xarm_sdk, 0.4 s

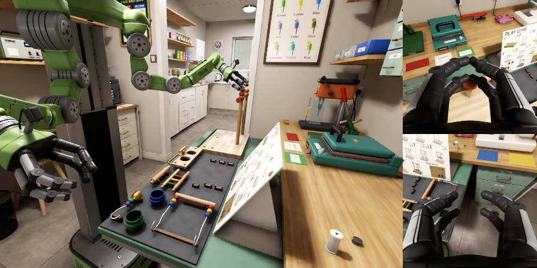R 469 -400 245, 77 28 -57, 34 -94 0, 39, tips 18 -28 147, 18 27 146, -18 28 146, -18 -27 146. L 568 482 381, 80 -21 -56, -26 -97 -1, 0, tips 19 5 146, 18 -7 147, -18 -7 146, -18 6 145. Base. Camera 833 -573 462, -42 85 -33, 89 45 3
right.set_servo_cartesian([469.0, -399.9, 245.2, 179.8, -54.9, 20.2])
right.set_gripper_position(264)
right.move_thumb(18.4, -27.6, 146.6)
right.move_index(18.4, 27.5, 146.3)
right.move_middle(-18.4, 27.5, 146.3)
right.move_ring(-18.4, -27.5, 146.3)
left.set_servo_cartesian([567.7, 482.3, 380.8, -178.8, -56.2, -16.1])
left.set_gripper_position(0)
left.move_thumb(18.6, 5.2, 146.4)
left.move_index(18.4, -7.2, 146.5)
left.move_middle(-18.4, -6.9, 146.1)
left.move_ring(-18.4, 5.6, 145.4)
base.move(0.0, 0.0, 0.0)

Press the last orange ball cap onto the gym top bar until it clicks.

right.set_servo_cartesian([469.2, -399.7, 245.5, 179.7, -54.8, 20.3])
right.set_gripper_position(263)
right.move_thumb(18.4, -27.8, 146.6)
right.move_index(18.4, 27.7, 146.3)
right.move_middle(-18.4, 27.7, 146.3)
right.move_ring(-18.4, -27.7, 146.3)
left.set_servo_cartesian([568.9, 481.9, 360.0, -180.1, -55.3, -15.0])
left.move_thumb(18.6, 1.8, 144.7)
left.move_index(18.4, -2.3, 144.7)
left.move_middle(-18.4, -2.8, 144.2)
left.move_ring(-18.4, 2.4, 144.2)
base.move(0.0, -0.1, 0.0)
